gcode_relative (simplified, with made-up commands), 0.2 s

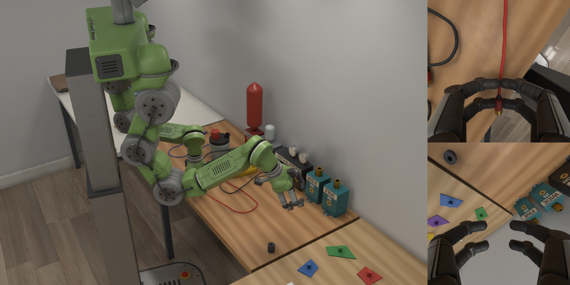R 483 -307 192, 57 -1 -82, 43 86 29, 34, tips 19 -25 131, 18 25 131, -18 24 131, -18 -25 130. L 223 50 29, 0 0 -100, -76 -65 0, 0, tips 19 9 130, 18 -6 129, -18 -11 130, -18 12 129. Base. Camera -49 -1303 1061, 22 83 -51, 96 -28 -5

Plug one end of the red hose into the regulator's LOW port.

T1 G91 G1 X0.0 Y0.0 Z0.0 A0.0 B0.0 C0.0 S33.9
T2 G91 G1 X-0.3 Y-0.5 Z0.8 A0.0 B0.0 C0.5 S0.0
T2 M100 (middle) 0.0 0.9 -1.0
